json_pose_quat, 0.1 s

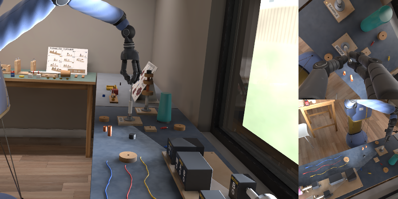R 865 -62 244, 12 -2 -99, 75 -65 10, 0, tips 0 -12 177, 15 10 178, -15 8 178. Base. Camera 684 -1747 529, 17 96 -22, 99 -15 7
{"arm": {"position": [0.865, -0.062, 0.244], "rotation": [0.034, 0.908, 0.416, 0.048], "gripper": 0.000, "thumb": [0.000, -0.012, 0.177], "index": [0.015, 0.010, 0.178], "middle": [-0.015, 0.008, 0.178]}, "base": [0.000, 0.000, 0.000]}

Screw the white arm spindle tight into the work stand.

{"arm": {"position": [0.864, -0.061, 0.244], "rotation": [0.038, 0.945, 0.323, 0.044], "thumb": [0.000, 0.017, 0.160], "index": [0.015, -0.015, 0.166], "middle": [-0.015, -0.012, 0.167]}}
